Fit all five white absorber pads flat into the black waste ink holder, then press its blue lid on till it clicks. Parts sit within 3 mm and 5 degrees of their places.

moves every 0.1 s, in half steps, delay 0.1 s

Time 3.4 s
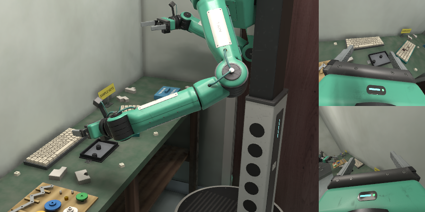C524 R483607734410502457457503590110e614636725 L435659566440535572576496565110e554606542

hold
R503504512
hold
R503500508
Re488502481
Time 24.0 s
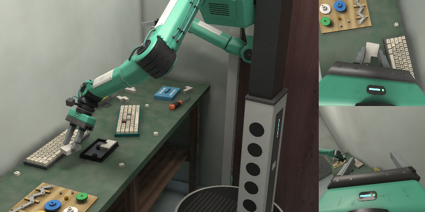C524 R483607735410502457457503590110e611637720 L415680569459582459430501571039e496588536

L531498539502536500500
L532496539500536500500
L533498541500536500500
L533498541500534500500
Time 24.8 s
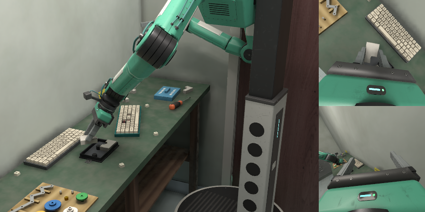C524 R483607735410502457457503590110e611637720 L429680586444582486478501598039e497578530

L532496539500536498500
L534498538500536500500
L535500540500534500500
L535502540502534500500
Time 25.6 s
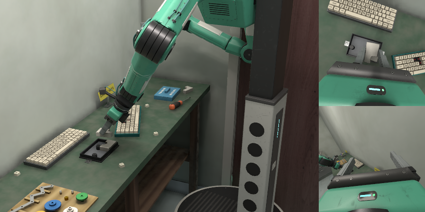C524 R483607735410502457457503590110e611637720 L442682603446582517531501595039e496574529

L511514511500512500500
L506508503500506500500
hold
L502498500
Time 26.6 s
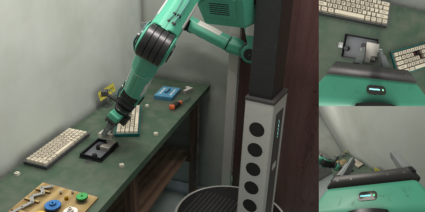C524 R483607735410502457457503590110e611637720 L443685606447582522540501592039e496577530

L477512513502498502500
L479514508
L489516505500498502500
L494514505
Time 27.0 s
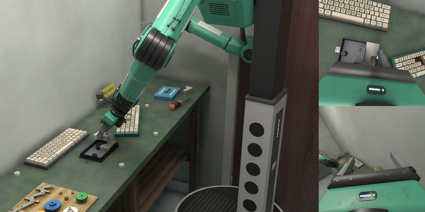C524 R483607735410502457457503590110e611637720 L437689608447582522538500592039e495581533

L500514502
L502512500
L504508498
L504506498
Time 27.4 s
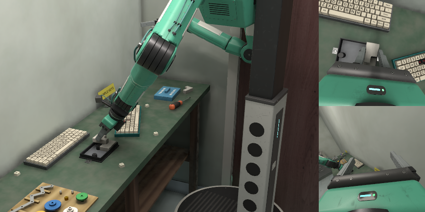C524 R483607735410502457457503590110e611637720 L436692609446582522538500593039e496585534

L504508498
L504510500
L502508502500498500500
L502506502
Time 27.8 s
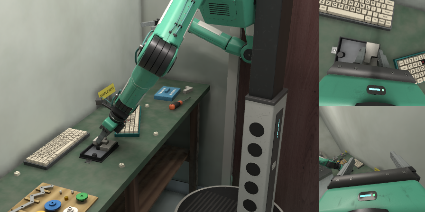C524 R483607735410502457457503590110e611637720 L437695608446582522538500593039e497587535

hold
L502500500
hold
hold
L502498500500500500512
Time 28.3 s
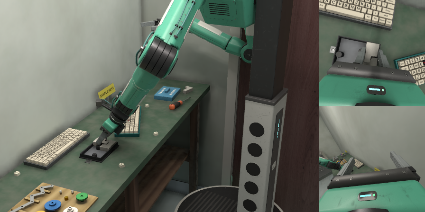C524 R483607735410502457457503590110e611637720 L437696608446582521537500593039e498588536

hold
L502498500
hold
hold
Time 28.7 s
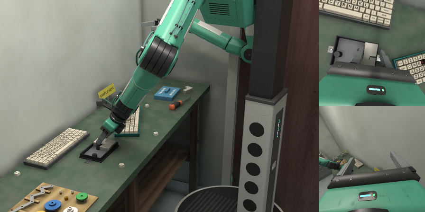C524 R483607736410502457457503590110e611637720 L437696610447582522537499593050e498588536

hold
hold
hold
L499484492
L499466492498500502500
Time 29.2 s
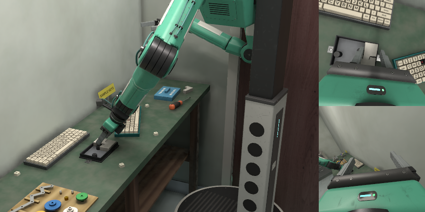C524 R483607735410502457457503590110e611637719 L437696610447582522537499593050e498588536

L507446507500510502500
L517436524500520502500
L532436551500526502500e479460490
L546444573500530502484e484480498
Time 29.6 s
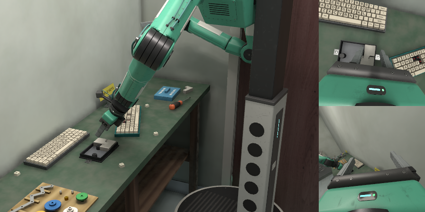C524 R483607735410502457457503590110e611637719 L438685611447581526544500590051e494579532

L556460586500532502500e489504507
L559476592502532502500
L561488594502532502500
L563494594502534502500
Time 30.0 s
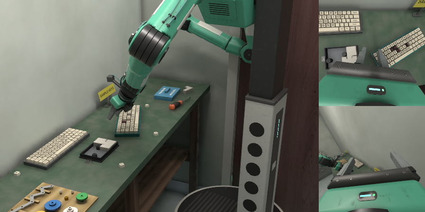C524 R483607735410502457457503590110e611637720 L449677629454580538564500577035e491579534

L563496596502534502500
L563496596502532502500
L563498594502532502500
L563498594504532502500e491548543
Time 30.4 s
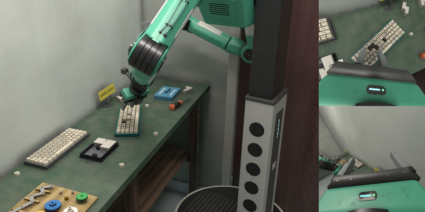C524 R483607735410502457457503590110e611637720 L463676650463579549581501559035e490589541

L565498593504532500500e489548547
L565498591502534500500e484546554
L563496592502534502500
L563496592502532502500
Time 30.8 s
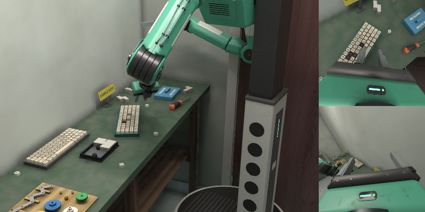C524 R483607735410502457457503590110e611637719 L476676670477578558593501537035e487600552

L565498591502532500500
L565498591504532500500
L565498591504532500500e453520588
L564498589502532500500e435504602
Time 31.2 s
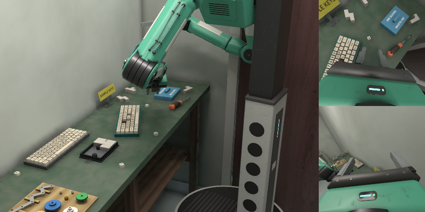C524 R483607735410502457457503590110e611637719 L490676691491576564599501513035e482608567

L564498589502534500500e432496612
L564498587502534498500e433486622
L564498587502532498500e433474636
L564496587502532500500e436460648
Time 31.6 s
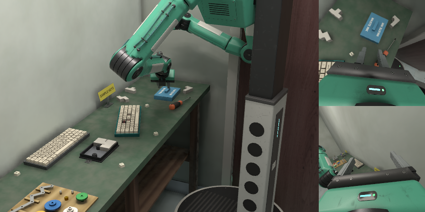C524 R483607735410502457457503590110e611637719 L504676711508575565599501487035e468608592

L564498587502532500500e449454653
L564498587502532498500e463448659
L564500585502534498500e478440663
L564504585502534498500e496434665
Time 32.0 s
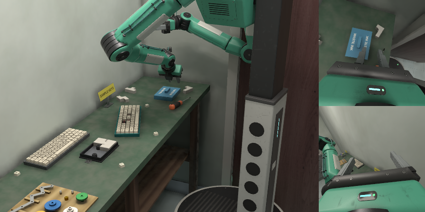C524 R483607735410502457457503590110e612637719 L518676731524574563593501464035e458599625

L564516583502532498500e520436665
L559526576502532500500e542438658
L547536559502528500500
L533544541502522500500
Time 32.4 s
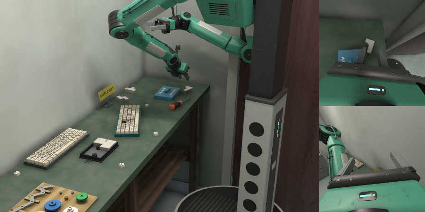C524 R483607735410502457457503590110e612637719 L531680749540573556581501441035e462586660

L516540518502514500500
L506526503500508500500
L502512496
hold
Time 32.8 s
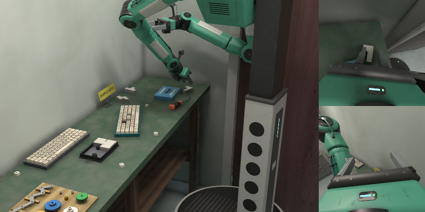C524 R483607736410502457457503590110e612637719 L536688755546572551573501432035e472582676

hold
hold
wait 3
L499500494
hold
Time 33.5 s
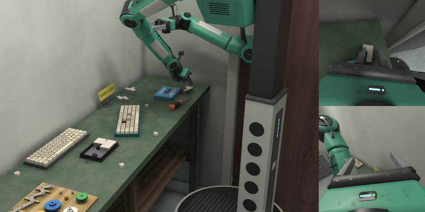C524 R483607736410502457457503590110e612637719 L536689755546573551573501432035e472581677

hold
hold
L504504502
L504510504502500498500
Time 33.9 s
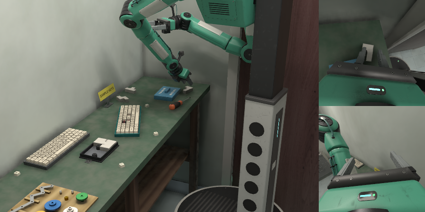C524 R483607735410502457457503590110e612637719 L536689755546573551573501432035e472582676

L505518506
L503526506
L504526504e521518508
L502522500500502500500e516516502
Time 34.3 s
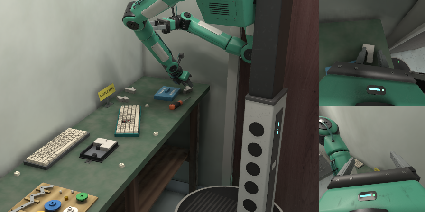C524 R483607735410502457457503590110e612637719 L536693756547572551573501432035e476584678

L500514498e510512503
L500510496e508508501
Le506506501
L500500498
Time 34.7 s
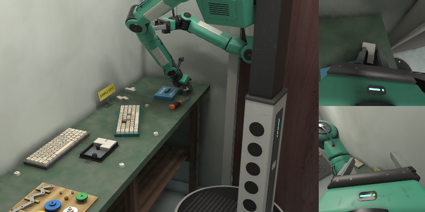C524 R483607736410502457457503590110e612637719 L536697757548572551573500431035e478587678

hold
hold
L502498498500500500483
hold
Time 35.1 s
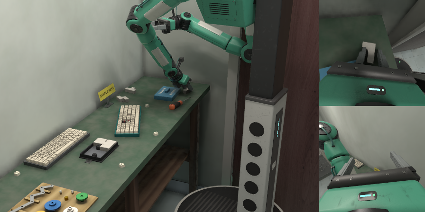C524 R483607736410502457457503590110e612637719 L536698757548572551573501431035e478588678

hold
hold
L500496498
L500484498
L500470498
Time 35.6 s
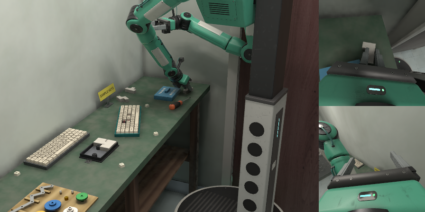C524 R483607736410502457457503590110e612637719 L536698757548572551573500431018e478587678

L502456498
L500448498
L500464498
hold
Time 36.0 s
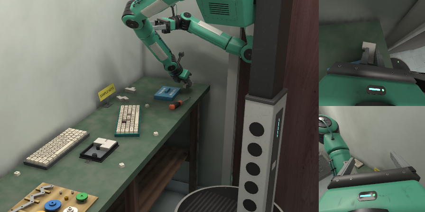C524 R483607736410502457457503590110e612637719 L536689757547572551573501431018e473581678

hold
hold
L499480492502498500500
L492462483
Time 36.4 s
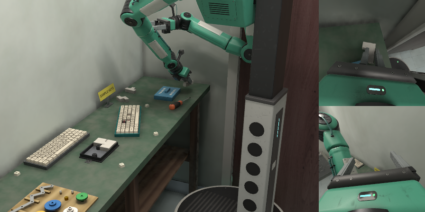C524 R483607736410502457457503590110e612637719 L537687757548572551573501431018e473580678

L477454460500498500500
L467454435500496498500
L454464417500494498500e429496407
L449478407500494500500
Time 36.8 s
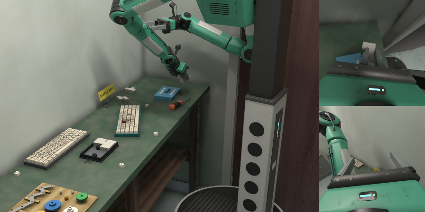C524 R483607736410502457457503590110e612637719 L531678746546571553575500434018e462576669

L449488403500496500500
L449494403502496500500
L449498405500496500500
L449500403500496500500
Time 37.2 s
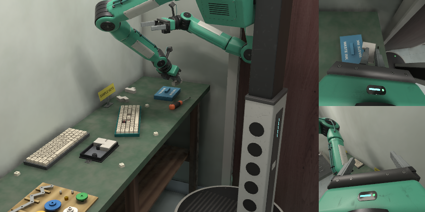C524 R483607735410502457457503590110e612637719 L519676725544571555577501437018e449577645

L449500405500494500500
L449500403500494498500
L449500405500496498500
L449500405500496500500
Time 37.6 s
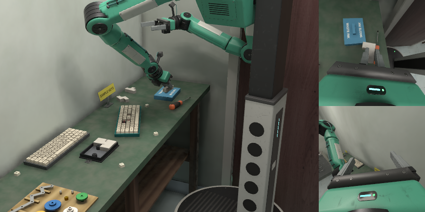C524 R483607735410502457457503590110e612637719 L507676704542571556580500440018e443575621

L451498405500496500500
L449498405500494500500
L449498407500494500500
L449500405500496500500
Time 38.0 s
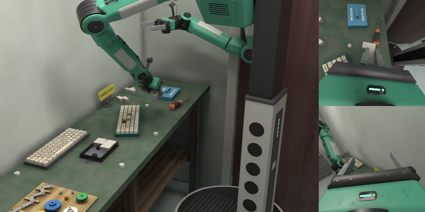C524 R483607735410502457457503590110e612637719 L495676683540571558582500443018e442569599

L447500407500496500500
L449500407498494500500e517470418
L449498407500494500500e526476413
L451498405500496500500e533480414
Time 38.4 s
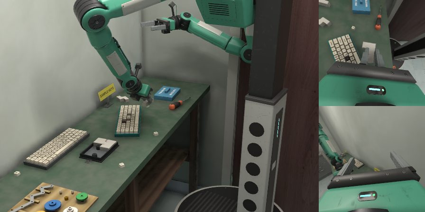C524 R483607735410502457457503590110e612637719 L483676662537571560584500446018e444562580

L449500405500496500500e541486413
L449500407500494500500e545488416
L449498407500494500500e549490420
L449498407500496500500e547490432
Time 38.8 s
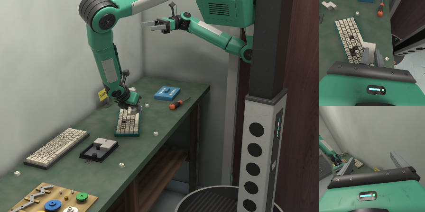C524 R483607735410502457457503590110e612637719 L471676641535571561586500450018e453558560

L449500405498496502500
L449498407498494502500
L450498409500494500500
L449498407500494500500
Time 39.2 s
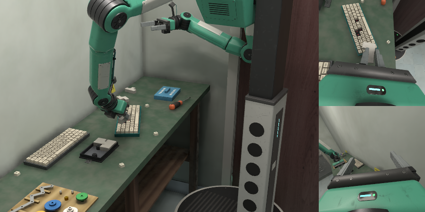C524 R483607735410502457457503590110e612637720 L459676620533571562588500453018e462555547

L447500407500494500500
L449502405500496500500
L451506407500496500500e500504500
L452512409500494500500e495508509
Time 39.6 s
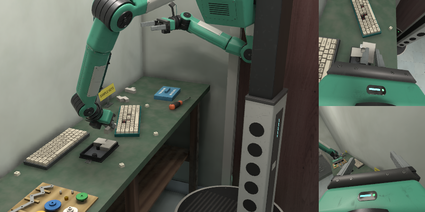C524 R483607735410502457457503590110e612637720 L447676599531571563590500456018e466554543

L457520424
L467530441500496502500
L482532466
L496526486
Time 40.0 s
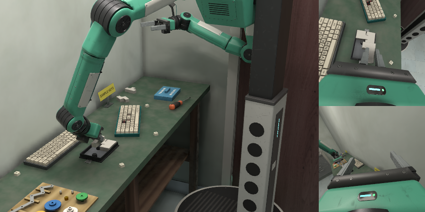C524 R483607735410502457457503590110e612637720 L438682583528571565591501460018e465558546

L502512500498500500500
L502502502
hold
hold
hold
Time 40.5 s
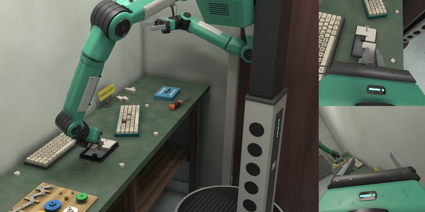C524 R483607735410502457457503590110e612637720 L438685582528571564592500460018e464562548

hold
hold
L504496504
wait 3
L504500504
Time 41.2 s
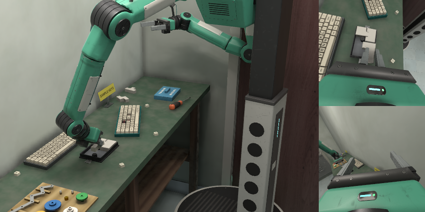C524 R483607735410502457457503590110e612637720 L438684583528571564592500460018e464561547

L507502509
L510508515
L512512519
L512514519
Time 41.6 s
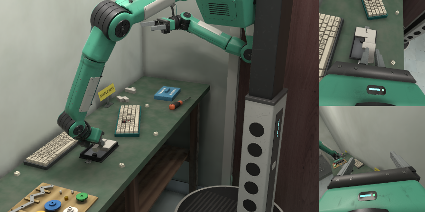C524 R483607735410502457457503590110e612637720 L439686585528571564592500460018e464562548

L510516517
L507516511
L507516505
L504514502
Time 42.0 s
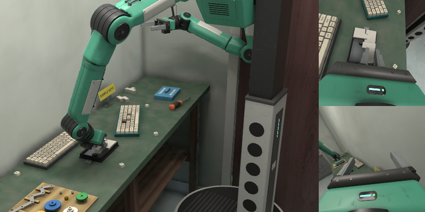C524 R483607735410502457457503590110e612637720 L441690588528571564592500460018e463565550

L504512502
L502508500
L502506502
L502506504500502502500
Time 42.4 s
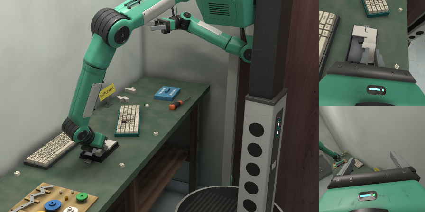C524 R483607735410502457457503590110e612637720 L441693588528571564592500460018e463568551

L502510502
L504510500
L504506502
L502502502
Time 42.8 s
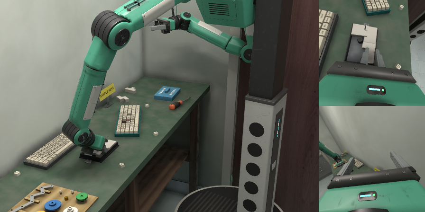C524 R483607735410502457457503590110e612637720 L441695588528571564591501459018e463570553

hold
hold
L504498500500500500511
hold
hold
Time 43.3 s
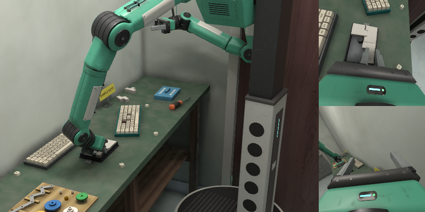C524 R483607735410502457457503590110e612637720 L441696588528571564591501459024e463571553

L502496502
hold
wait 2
L502482500
L502466502500498500500e498468486
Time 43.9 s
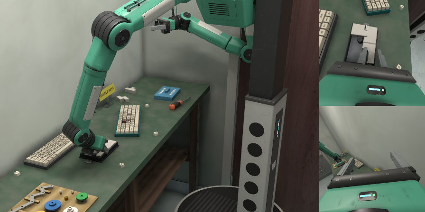C524 R483607735410502457457503590110e612637720 L441696588528571564591501459029e463571553

L503446510498494500500e501448474
L505434526498490500500e508438465
L506434554498486500500e512442466
L511444579498482500528e509454477
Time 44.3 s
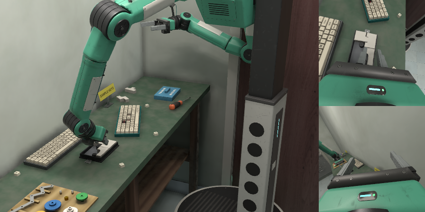C524 R483607735410502457457503590110e612637720 L441685591525572565593500463029e464560547

L513460597496482502500
L513476599496482500500
L509488580498482500500
L507494562498482500500
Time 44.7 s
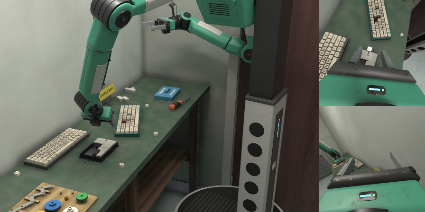C524 R483607735410502457457503590110e611637720 L443677610516574565597500476057e465553544

L510498573498482500500
L513498595496482500500
L516498605496482500500
L514498607498482500500
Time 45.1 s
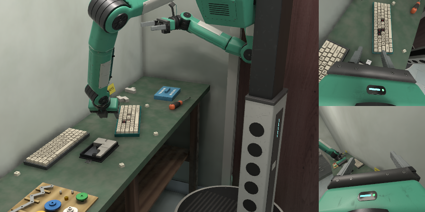C524 R483607735410502457457503590110e611637720 L445676628507575565599500490057e462555548

L516498605496480500500
L514498605496480500500
L514498605498482500500
L514498605498482500500e475540561
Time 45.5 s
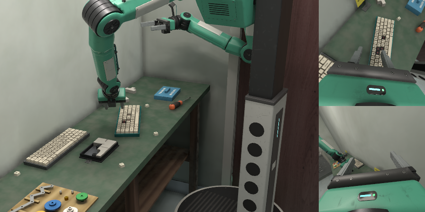C524 R483607735410502457457503590110e611637720 L448676651497577564600500505057e455561558

L516498605496482500500e477544567
L518500605496482500500
L514498605496482500500
L513498601496482500500
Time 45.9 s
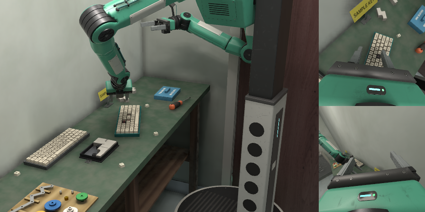C524 R483607735410502457457503590110e612637719 L451677675489578561598500518057e450571573

L511498579498482500500
L509500559498482500500
L508502570498482500500
L510508591496480498500
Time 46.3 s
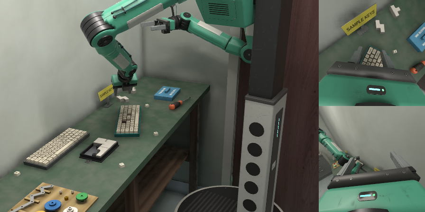C524 R483607735410502457457503590110e612637719 L453677693481580557595500532057e448578588

L507516602496480498500
L501526600498482500500
L495536581498484500500
L490540555498488498500
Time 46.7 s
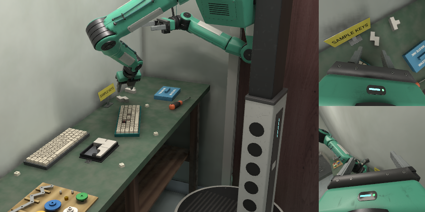C524 R483607735410502457457503590110e612637719 L454681714474581552589500545057e449587609

L491532531500492500500
L494522517500496500500
L497510506500498500500
hold
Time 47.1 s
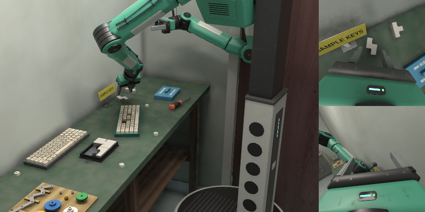C524 R483607735410502457457503590110e612637719 L451688723471582549586499551057e452593619

hold
L502498498
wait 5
L502500500
hold
